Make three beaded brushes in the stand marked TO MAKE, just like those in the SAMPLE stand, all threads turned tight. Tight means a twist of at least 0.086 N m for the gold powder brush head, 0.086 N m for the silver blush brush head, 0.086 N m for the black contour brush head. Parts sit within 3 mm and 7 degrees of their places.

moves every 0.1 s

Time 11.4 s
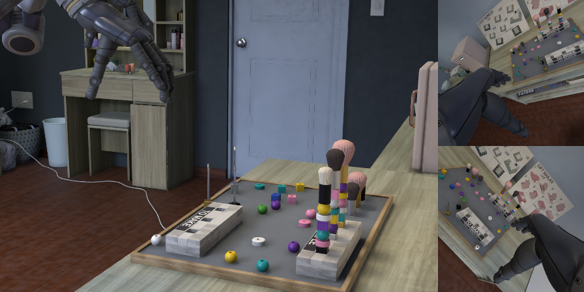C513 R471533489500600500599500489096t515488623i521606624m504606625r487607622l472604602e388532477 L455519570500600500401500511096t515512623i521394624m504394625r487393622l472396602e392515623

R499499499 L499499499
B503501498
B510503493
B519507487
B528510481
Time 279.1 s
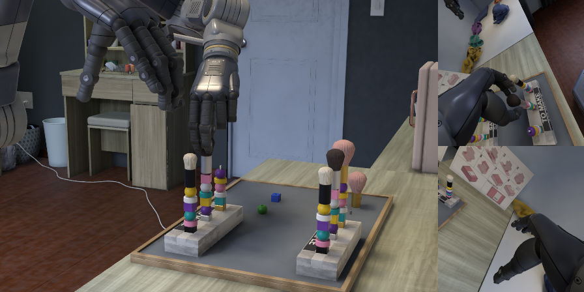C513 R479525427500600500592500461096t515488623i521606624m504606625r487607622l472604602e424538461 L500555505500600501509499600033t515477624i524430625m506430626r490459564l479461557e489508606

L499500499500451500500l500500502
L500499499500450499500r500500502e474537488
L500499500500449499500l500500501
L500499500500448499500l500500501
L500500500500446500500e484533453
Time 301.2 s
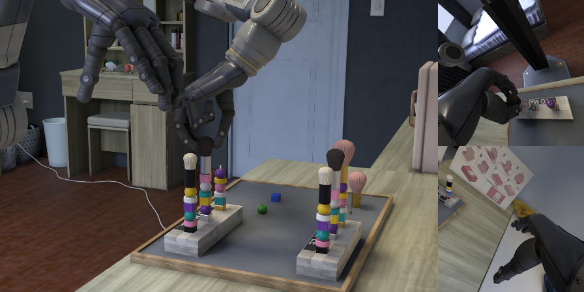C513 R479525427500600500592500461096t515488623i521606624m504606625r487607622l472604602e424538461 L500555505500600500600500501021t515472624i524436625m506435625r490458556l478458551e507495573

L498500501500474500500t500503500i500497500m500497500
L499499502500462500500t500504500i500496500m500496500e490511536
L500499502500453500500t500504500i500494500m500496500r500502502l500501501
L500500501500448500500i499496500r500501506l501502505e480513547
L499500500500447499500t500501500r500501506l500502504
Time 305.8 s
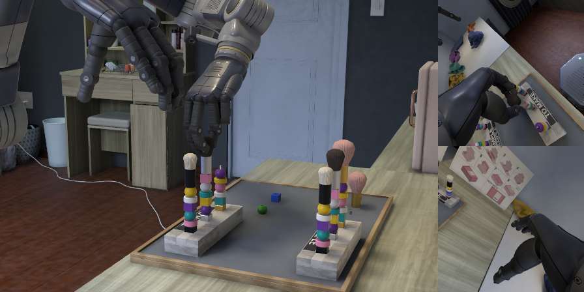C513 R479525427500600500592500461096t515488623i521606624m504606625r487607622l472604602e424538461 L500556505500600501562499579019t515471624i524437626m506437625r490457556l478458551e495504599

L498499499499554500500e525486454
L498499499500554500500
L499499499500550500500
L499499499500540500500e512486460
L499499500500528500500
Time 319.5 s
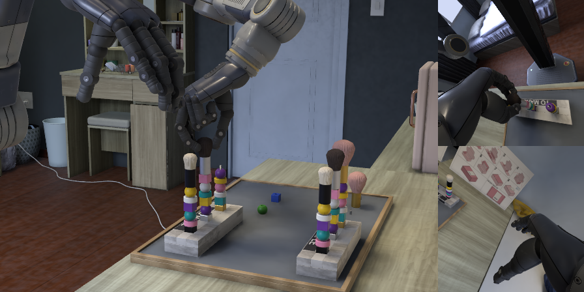C513 R479525427500600500592500461096t515488623i521606624m504606625r487607622l472604602e425538460 L500556505500600500599500511017t517469624i524435625m506438625r490457556l478458550e506496576

Lt494474490
hold
hold
hold
hold
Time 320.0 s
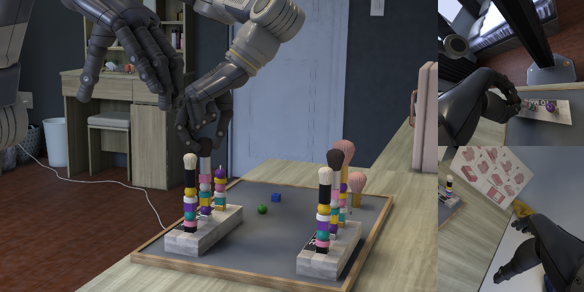C513 R479525427500600500592500461096t515488623i521606624m504606625r487607622l472604602e425538460 L500556505500600500599500511018t516469624i523436625m506437625r490457556l478458550e506496576

hold
Lt496481493i499510497m500509496
Lt499494498i500503499m500503499
Lt500501500i500499500m500499500
L499498501t500502500i499498500m500498500
Lt499503500i499497500m500496500
Lt499504500i500496500m500495500r500500501
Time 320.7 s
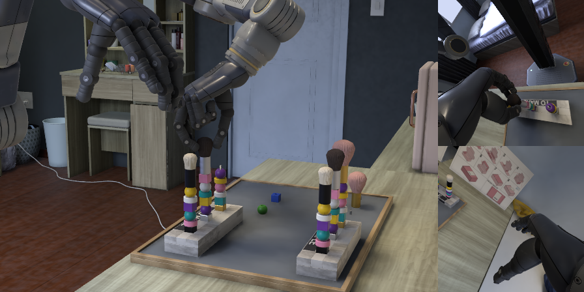C513 R479525427500600500592500461096t515488623i521606624m504606625r487607622l472604602e425538460 L500555505500600500599500510024t517473624i523433625m506434625r490457556l478458550e506496576

Lt499506500i500494500m500494500r500503503l500501501
Lt499504500i500497500r500502506l501502505
Lr500501504l501503505
Lr500500506l501501506
hold
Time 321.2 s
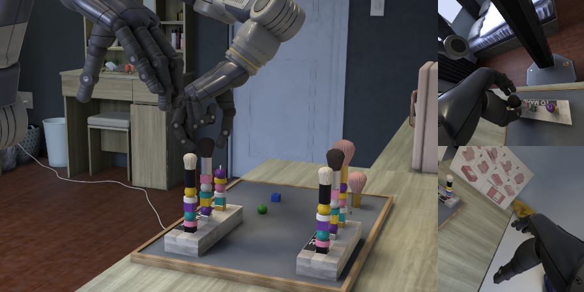C513 R479525427500600500592500461096t515488623i521606624m504606625r487607622l472604602e425538460 L500555505500600500599500510034t515478624i523429625m506429625r490459562l479461556e506496576

Lm501500500r500500504l500500503
hold
Ll500500502
Ll500500501
hold
hold
L499500500
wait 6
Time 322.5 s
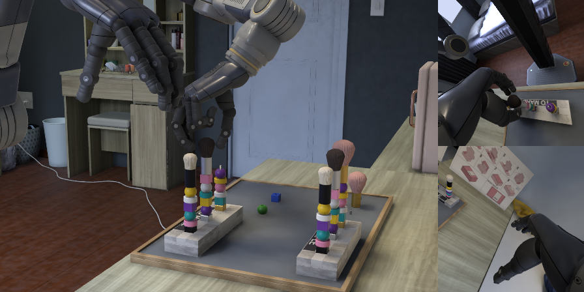C513 R479525427500600500592500461096t515488623i521606624m504606625r487607622l472604602e425538460 L500556505500600500599500510034t515478624i523429625m507429625r490459566l479461559e506496576

L499489501t500506500i500494500m500494500
L501479502500499500500
L508477505500495500500
L515482509500490500500e501491513
L519489511500485500500e499493517
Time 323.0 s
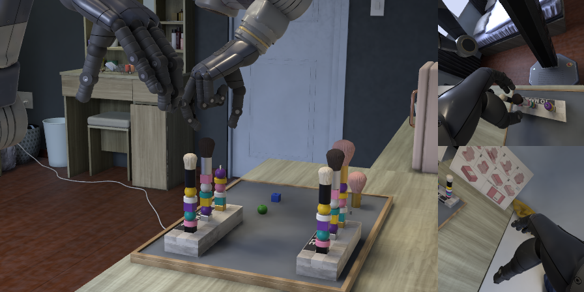C513 R479525427500600500592500461096t515488623i521606624m504606625r487607622l472604602e424538460 L505547508500600500598500521046t515483624i523423625m507423625r490459566l479461559e507493580

L521495512500482500500e497498519
L522499513500482500500e495502519
L523500513500482500500e495502517
L522501513500482500500e495501516
L522503512500482499500
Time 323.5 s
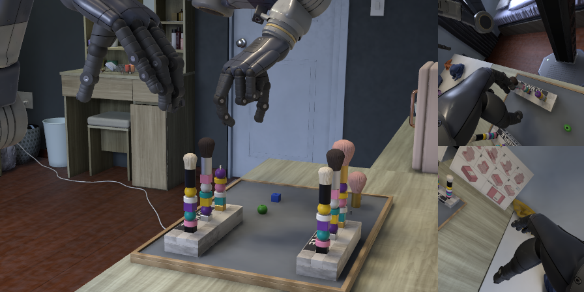C513 R479525427500600500592500461096t515488623i521606624m504606625r487607622l472604602e424538461 L516546514499600500587501550046t515484624i523423625m507423625r490459566l479461559e504493590

L522504513500482499500
L522504513500481500500
L521504512500481500500
L521505512500482500500e495501511
L521506512500482499500
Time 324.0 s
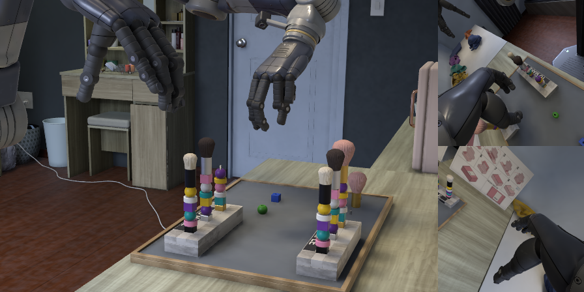C513 R479525427500600500592500461096t515488623i521606624m504606625r487607622l472604602e424538461 L530549521500600500562500579046t515484624i523423625m507423625r490459566l479461559e501495597

L521506512500482499500
L521506512500482500500
L521507512500482500500
L521507511500482499500
L521507512500482499500e497501506
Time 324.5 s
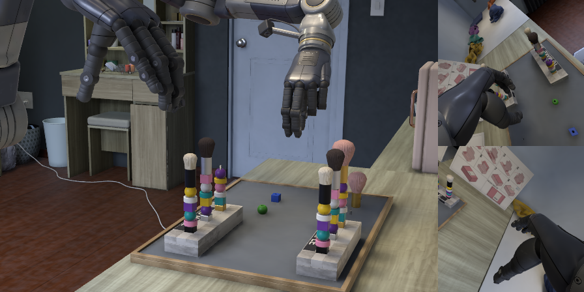C513 R479525427500600500592500461096t515488623i521606624m504606625r487607622l472604602e424538461 L542553528500600500531500595046t515484624i523423625m507423625r490459566l479461559e497497602

L520507511500482500500
L521508512500482500500
L520508511500482499500
L520509511500481499500
L520509511500481500500
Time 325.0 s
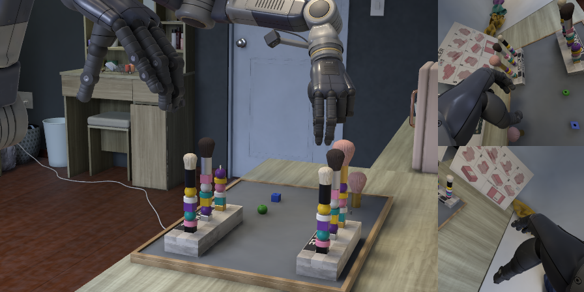C513 R479525427500600500592500461096t515488623i521606624m504606625r487607622l472604602e424538460 L554559534500600500496500600046t515484624i523423625m507423625r490459566l479461559e495499605

L520509511500482500500e499501501
L520509511500482499500e499500501
L520510511500482499500e499502500
L519511511500482499500
L519512511500482499500
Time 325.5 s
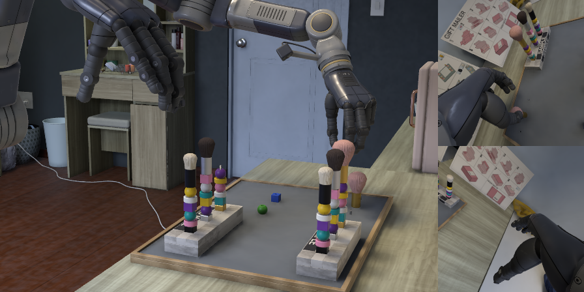C513 R479525427500600500592500461096t515488623i521606624m504606625r487607622l472604602e424539460 L566565540500600500463500593046t515484624i523423625m507423625r490459566l479461559e494501606

L518512510500482500500
L517514509500483500500
L513516507501489499500
L507517504
L502511502
